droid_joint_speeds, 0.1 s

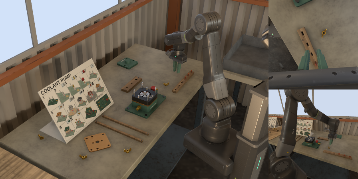R joints 12 31 86 1 63 -104, 511 -162 123, 0 1 -100, 100 3 0, 19. Torso joints 444. Base. Camera -678 1226 1169, 63 -55 -55, -65 -76 1

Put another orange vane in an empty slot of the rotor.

[0.43, 0.30, -0.26, 0.05, -0.01, -1.02, 0.83, 0.000, 0.000, 0.000, 0.00]
